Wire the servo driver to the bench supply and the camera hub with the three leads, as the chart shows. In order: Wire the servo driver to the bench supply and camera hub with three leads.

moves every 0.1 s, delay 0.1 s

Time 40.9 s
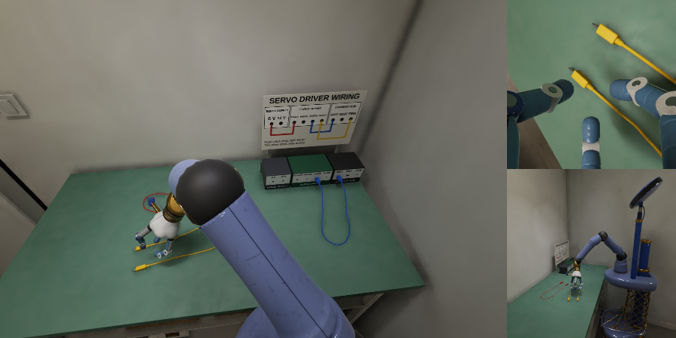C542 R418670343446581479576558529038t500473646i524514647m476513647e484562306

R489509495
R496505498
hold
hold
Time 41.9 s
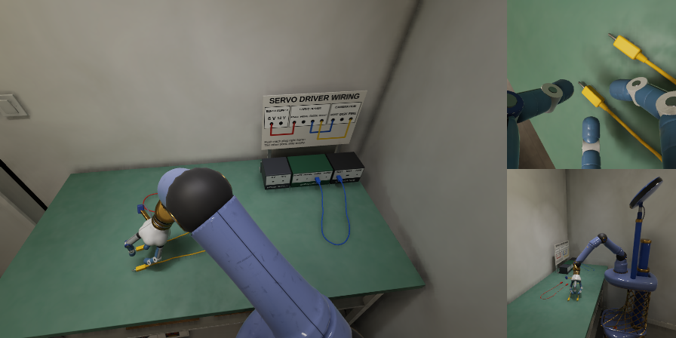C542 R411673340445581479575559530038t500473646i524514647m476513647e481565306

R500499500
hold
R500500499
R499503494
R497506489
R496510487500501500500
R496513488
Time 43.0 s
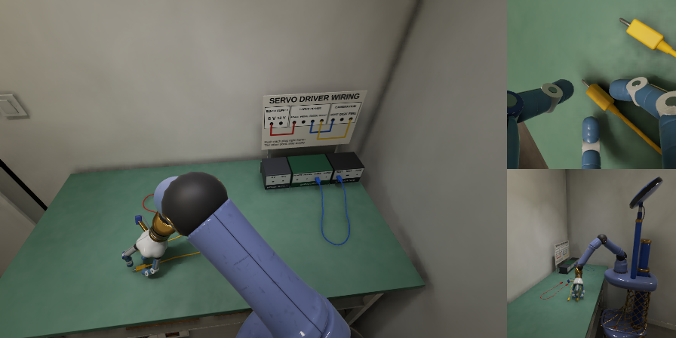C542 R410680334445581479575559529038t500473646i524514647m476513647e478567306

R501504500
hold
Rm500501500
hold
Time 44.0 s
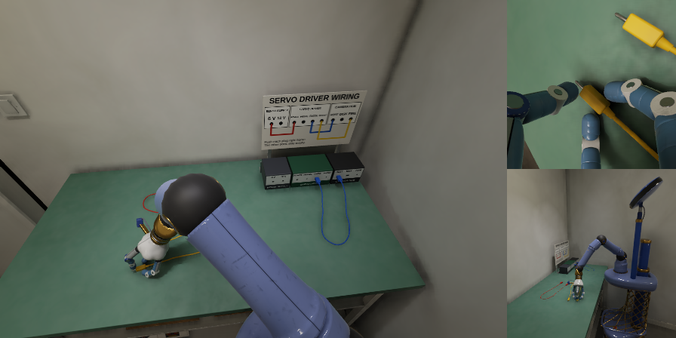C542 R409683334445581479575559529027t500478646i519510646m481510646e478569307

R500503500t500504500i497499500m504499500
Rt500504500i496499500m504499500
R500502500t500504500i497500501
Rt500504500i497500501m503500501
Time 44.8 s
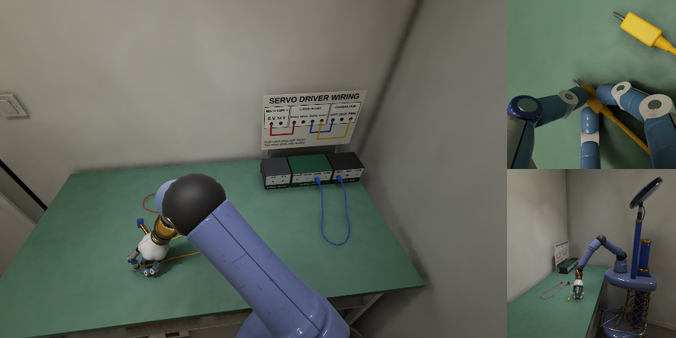C542 R410683334445581479575559529011t500488646i513506647m487506647e478569307

R499494499t500508495i487494492m513494492
R500491500t500511493i483492489m517491489
R501489500
R500492500t500505498m517494491
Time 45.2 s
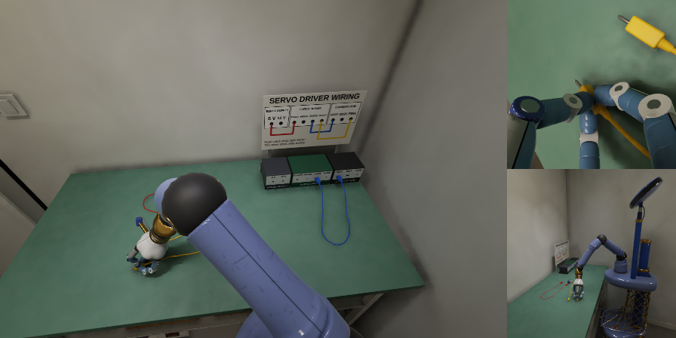C542 R410681334445581479575559529005t500494642i512504645m488504645e478568306

Rt500503499
R500500500i483495491
Rm517495490
R500499500t500506497i480493488m521493487
R500495500t500513491i471488478m530488477
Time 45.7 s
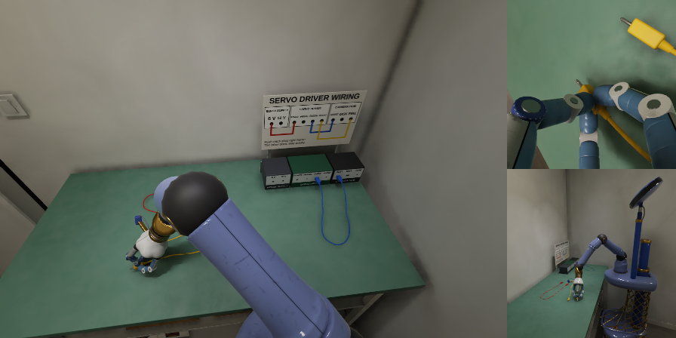C542 R410679334445581479575559529004t500495642i512504645m488503645e479566306

R503490501t500515490i469487476m531488475
R515483505500502500500m531488475
R529477511500503500500t500512492i469488475m531488475e517479494
R543477516500506500500t500511493i468488475m532488475
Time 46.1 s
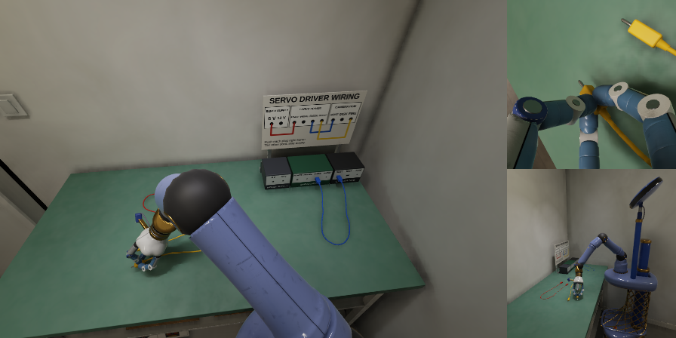C542 R412675335445581480576559528002t500497641i511503645m489503645e481563305

R551481519500510500500
R556485520499514499500
R556488520499516499500
R557490521500518500500
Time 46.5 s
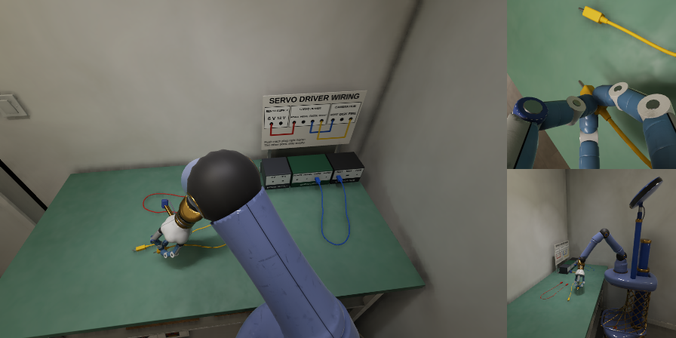C542 R431667343442581488579559518001t500497641i511503645m489503645e492553304

R557492521500519500500i467489474m533489474
R556494520499519499500t500510494
R555495520499518499500e519490497
R556496521500518499500e517492498
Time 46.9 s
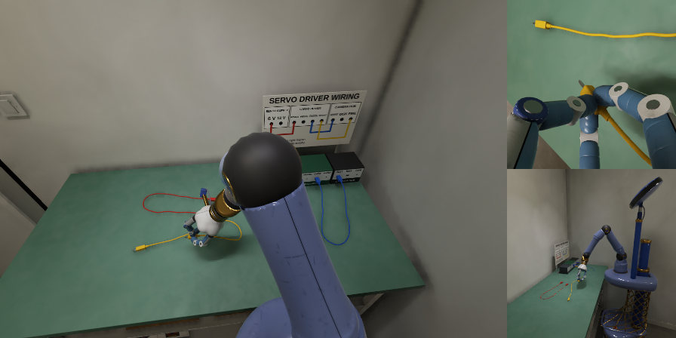C542 R455663352441580503580559496001t500497641i511504645m489504645e504547303

R556497521500519500500
R556498521500519500500t500509495i466489473m534489473
R556498521500519499500
R555499521500519499500
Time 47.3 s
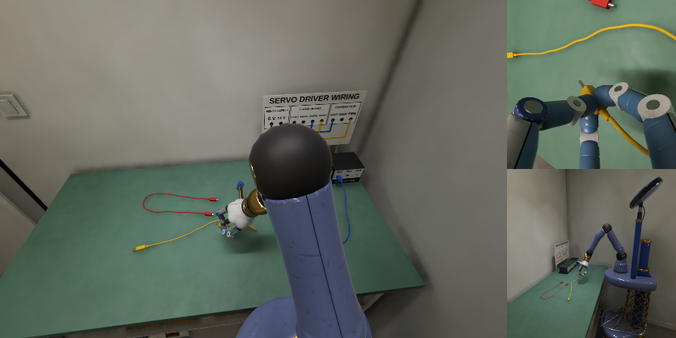C542 R481662363444580521575560472001t500498641i511504645m489504645e513544303

R555500521500519500500
R556501521499519500500t500507495i466488472m534489472
R555501521499519500500
R555501521500519499500e508505511
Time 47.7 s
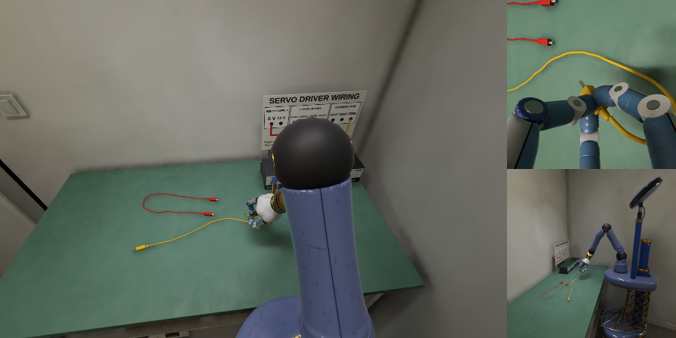C542 R502662371451580533566559454001t500498641i511504645m489504645e518544306

R556502521500519499500t500507496i465489471m535489471
R555503522500519499500
R555504521500519500500t500506497i465489472m535489472
R554504521501519500500m534490472
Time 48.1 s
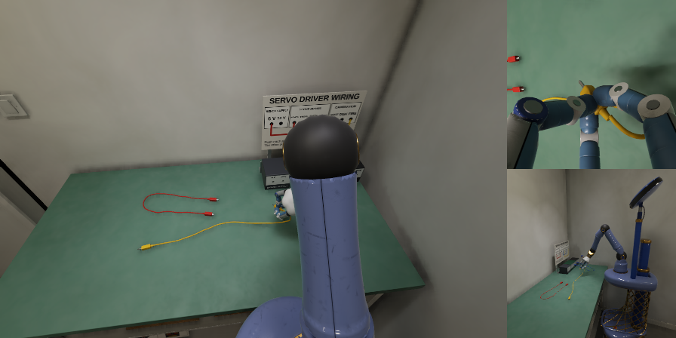C542 R525663381462581545552559438001t500497641i511504645m489504645e522546312

R555505522501520500500m535490472
R554506522504519501500t500505497m535490471
R554507523507519502500
R553508524510519502500t500505498e515521524
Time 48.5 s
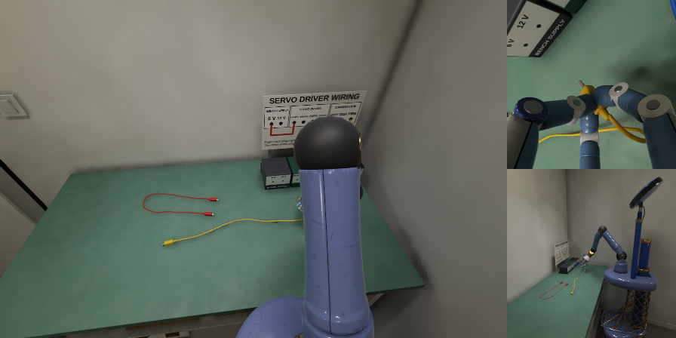C542 R551665391475578557530562427001t500497641i511504645m489504645e530553322

R551509525512517503500i465490472e515525526
R547511528513514502500t500504498
R543512532512511501500i465490471
R531511533509507500500i465490472
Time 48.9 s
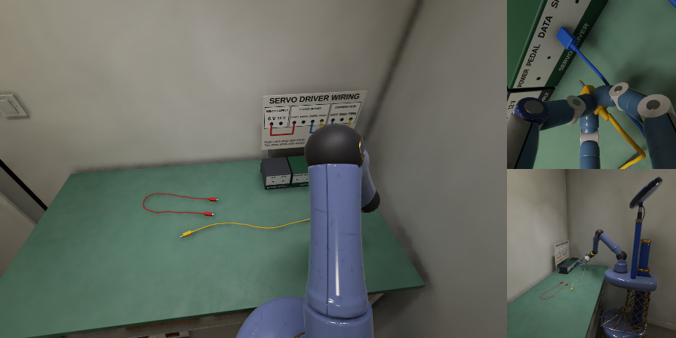C542 R570669401485569571512572432002t500497641i511504645m489504645e535561330

R519509530505504500500t500504498
R508506523503502500500
R502504515i465490471m535491471
R499501508t500503499
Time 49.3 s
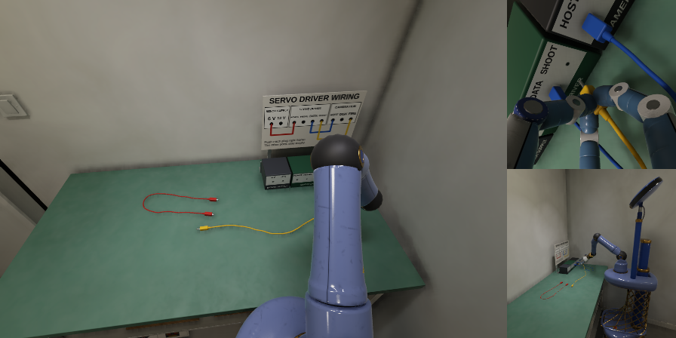C542 R579673413490563577507577437002t500497641i511504645m489504645e540571337

hold
R499500501
Rt500503499i465491472
hold
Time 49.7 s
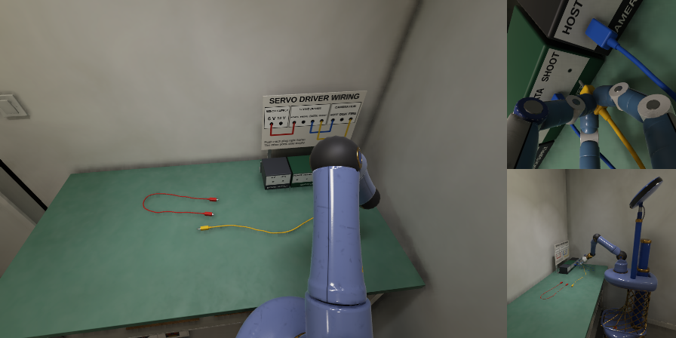C542 R579673416490563577507578438002t500497642i511504645m489504645e540572338

R500499502500498500500t500502499m536491471
R500498505500497499500m535492472
R501498507499498499500
R500498507499499500500
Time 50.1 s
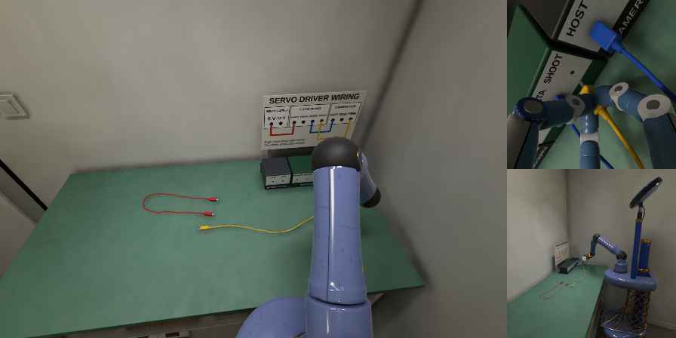C542 R579673417489563577510578438002t500497642i511504645m489504645e540573338

R499498507t500501500i464491471m536492471
R499500506
R499500505
R500500504i465492472
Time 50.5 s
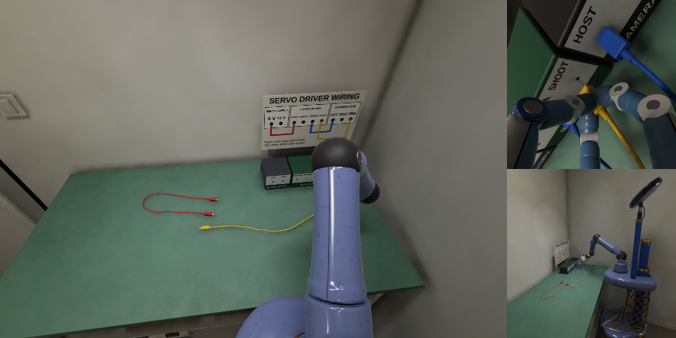C542 R579673420488563576510577437002t500496642i511504645m489504645e540573339

R500500503
R499500503
R499499504t500500501i464492471
R499499505
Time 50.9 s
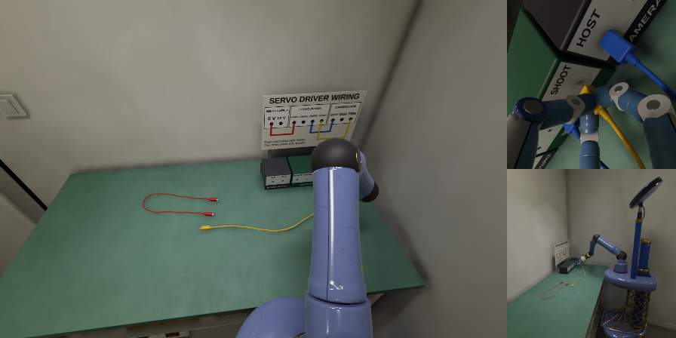C542 R579673421488563576510577437002t500496642i511504645m489504645e540574339

R499500506
R499500506
R499500505t500499501i464492472m535492472
hold
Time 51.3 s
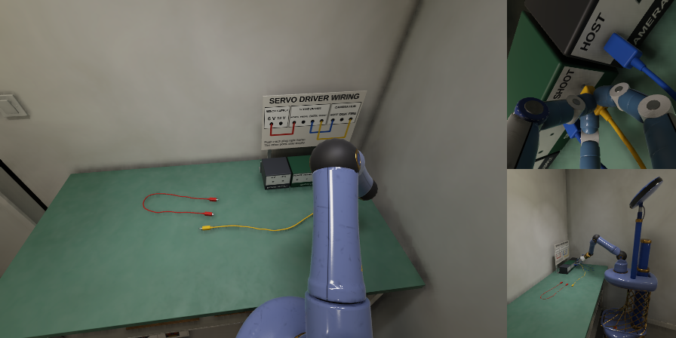C542 R579673423488564576510577437002t500497642i511504645m489504645e540575339

Rt500498501i465492473m535492473
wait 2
R499500503t500499501
R499500504t500500501i464492472m535492472
R498500505i464492471m536492471
R498500506
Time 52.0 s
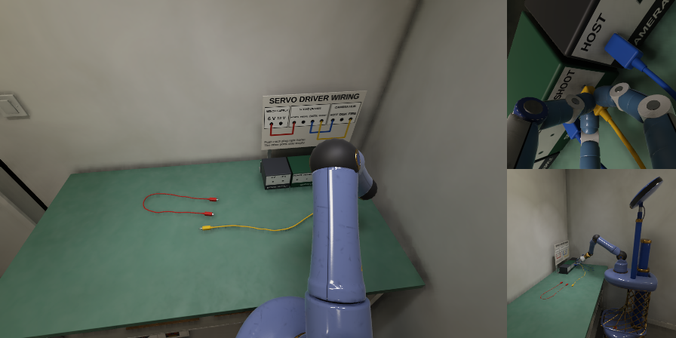C542 R579673423488564576510577437003t500496643i511504645m489504645e540575340

R498500508i464492472m535492472
R498500509i465492473
Rt500498501m535492473
R497500508m535491473
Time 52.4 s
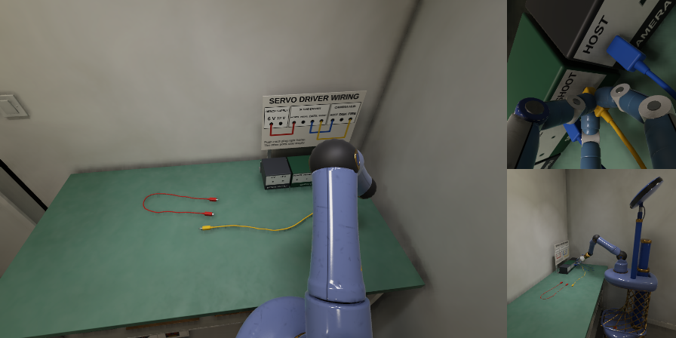C542 R578672424488564576510577437003t500496643i511505645m489505644e540575340

R498500506
Rt501500500i465491472m536491472
R498500506
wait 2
R500500501i481492488m520492488
R501499497i499500500m501500500
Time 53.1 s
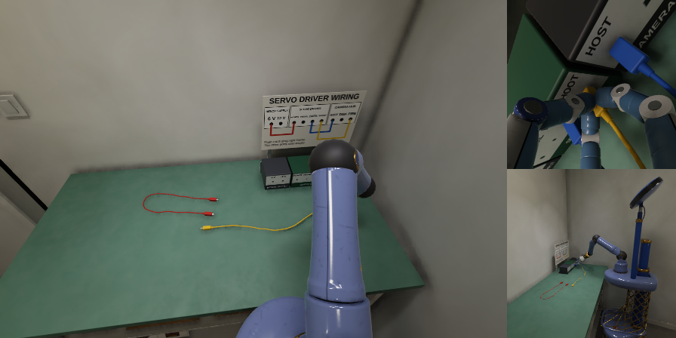C542 R578673425488564576510577437003t500496643i511506644m489505644e540575340

R501498496t500499500i500501500m499501500
R500495496t500499500i501502500m499502500
R500488494t500497500m499502499
R496482491500499500500t500497500i501501499m499502499
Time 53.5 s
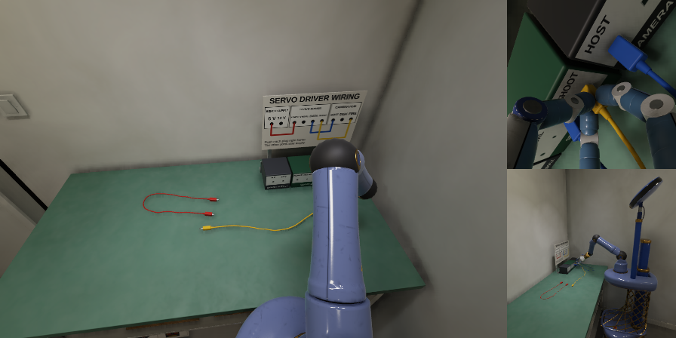C542 R578672423488563576510577437007t500495643i513506645m486506645e540574339

R482479483498497499500t500487502i507505501m492505501
R467480478495493499500t500482503i511507502m489507502
R455485477492487498500t500484503i509506502m492506502
R450491479489482498500t500490502
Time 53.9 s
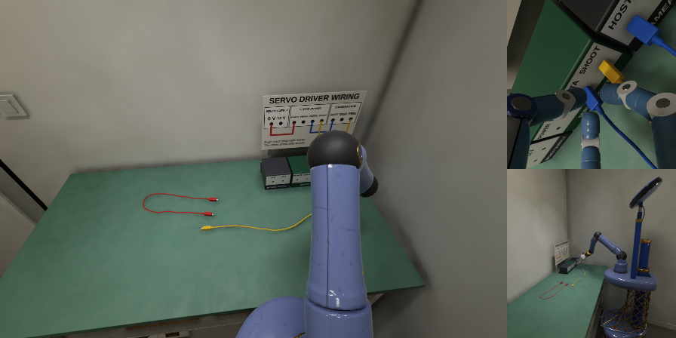C542 R572664417486565574513576436024t500483645i518510646m481510646e536565333

R447495482488479497500m498502500
R447497483489477496500i501501500
R446498483491476496500t500499500
R445498482493476496500
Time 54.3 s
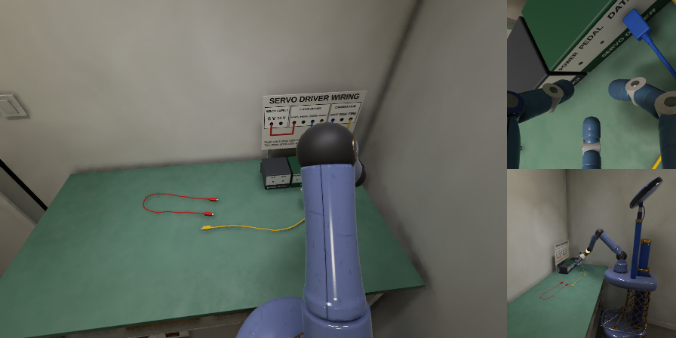C542 R550662408471576558535565432038t500473647i523513647m477514646e529558327

R445499482496476498500e482495493
R445500482499475499500e484497494
R445501482499475500500
R445501482499476500500
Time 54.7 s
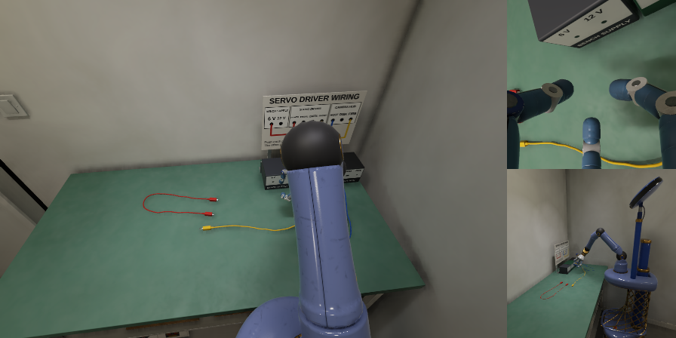C542 R528661400458581541559559445039t500473647i524514647m476514646e522555323

R445501482500476501500
R445503482500476501500
R445504482500476500500
R446505483500476500500
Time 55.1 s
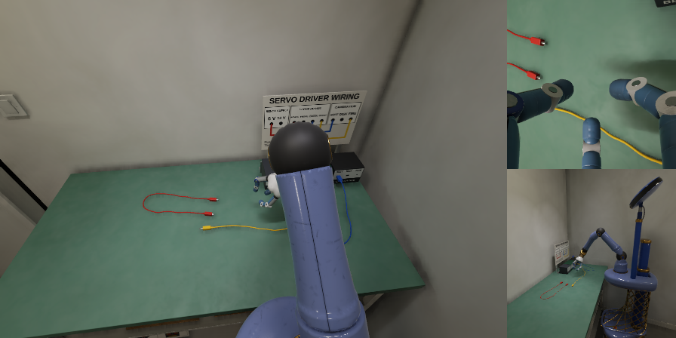C542 R504662392446581524574559468039t500473647i524514647m476514646e517555321

R445506483500476500500
R447508483500477500500e478511503
R447510483499479500500
R449513484500482501500
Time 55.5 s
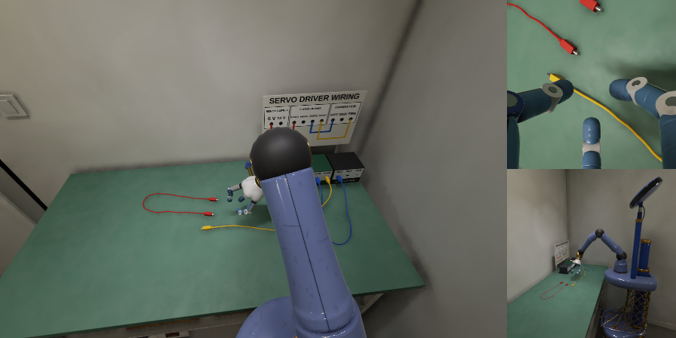C542 R481665384442581505581559495039t500473647i524514647m476514646e509558321

R457514486500488501500
R468514489500493500500
R481513493
R490511497
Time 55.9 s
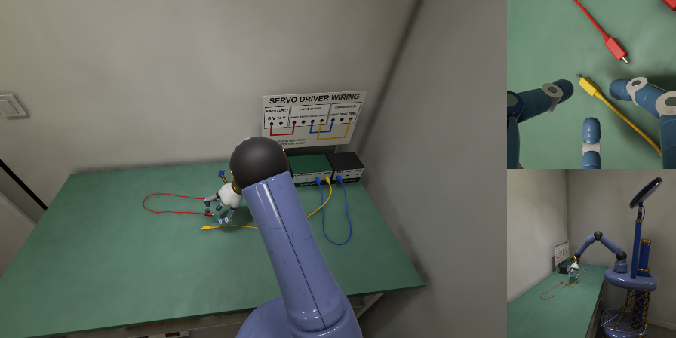C542 R464671377442581493580559510039t500473647i524514647m476514646e501563322

R497506499
hold
hold
hold
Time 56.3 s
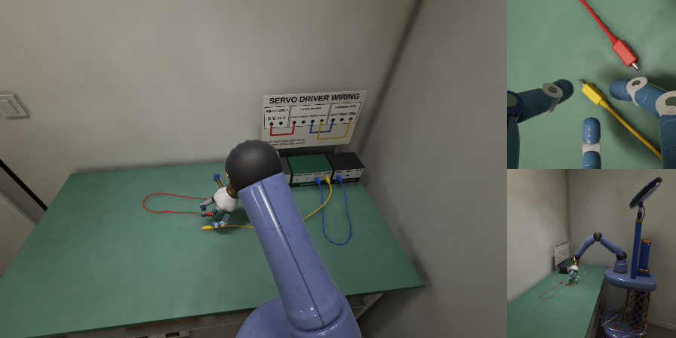C542 R461674376442581493580559511039t500473647i524514647m476514646e500564323

R497502496
R494506492
R492510491500500501500
R493513491
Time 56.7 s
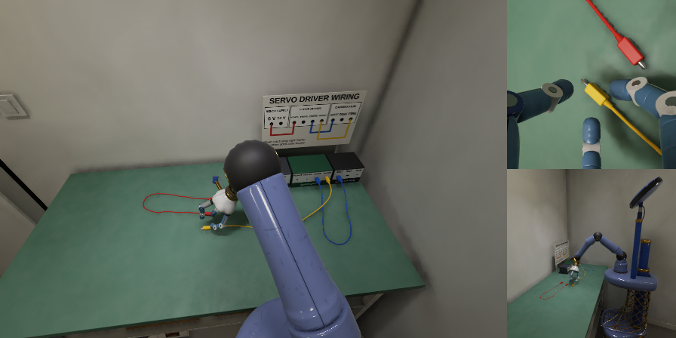C542 R459675374442581493580559511039t500473647i524514647m476514646e500564323

R495514494
R497513496500501500500
R499511498
R500508499
